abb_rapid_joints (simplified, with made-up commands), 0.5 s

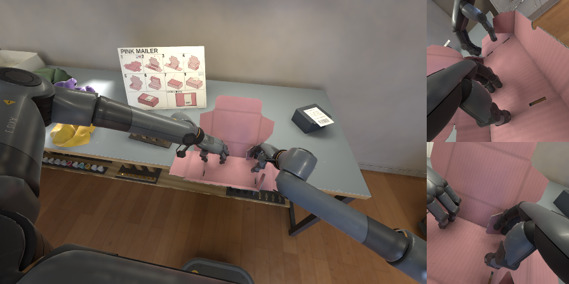R joints 20 52 -52 121 19 -55 78, 513 -79 48, 0 37 -93, 100 1 0, 49, tips 17 14 123, 26 79 124, 6 80 124, -16 80 121. L joints 80 60 -105 109 101 -19 -31, 518 82 19, 7 0 -100, -16 99 -1, 48, tips 17 -15 124, 26 -79 125, 6 -80 125, -16 -80 121. Torso joints 638. Base. Head 10 50. Camera 123 13 608, 63 11 -77, 17 -98 0
T_ROB_R: MoveAbsJ [20.3,52.1,-52.0,121.3,18.7,-54.5,77.9], v10, fine, tool0;
T_ROB_R: g_MoveTo 49.2;
T_ROB_R: Set_thumb [16.9,13.6,123.5];
T_ROB_R: Set_index [26.4,78.7,124.5];
T_ROB_R: Set_middle [5.6,79.9,124.4];
T_ROB_R: Set_ring [-15.6,80.3,121.2];
T_ROB_L: MoveAbsJ [79.6,59.8,-104.9,108.6,100.6,-19.5,-31.3], v10, fine, tool0;
T_ROB_L: g_MoveTo 47.9;
T_ROB_L: Set_thumb [16.7,-14.9,123.9];
T_ROB_L: Set_index [26.5,-78.8,124.6];
T_ROB_L: Set_middle [5.6,-79.9,124.6];
T_ROB_L: Set_ring [-15.6,-80.5,120.9];
Set_torso [637.8];
Set_base [0.0,0.0,0.0];
Set_head [10.0,50.1];

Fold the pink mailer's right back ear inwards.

T_ROB_R: MoveAbsJ [15.9,61.7,-46.4,125.8,25.1,-50.0,75.1], v150, fine, tool0;
T_ROB_R: g_MoveTo 49.8;
T_ROB_R: Set_thumb [16.6,13.9,123.5];
T_ROB_R: Set_index [26.4,79.5,125.5];
T_ROB_R: Set_ring [-15.6,79.8,121.1];
T_ROB_L: MoveAbsJ [79.4,58.6,-105.9,107.5,99.7,-19.4,-30.5], v20, fine, tool0;
T_ROB_L: g_MoveTo 57.4;
T_ROB_L: Set_thumb [17.1,-10.4,123.9];
T_ROB_L: Set_index [27.5,-87.7,125.4];
T_ROB_L: Set_middle [5.6,-80.3,124.6];
T_ROB_L: Set_ring [-15.8,-80.3,121.1];
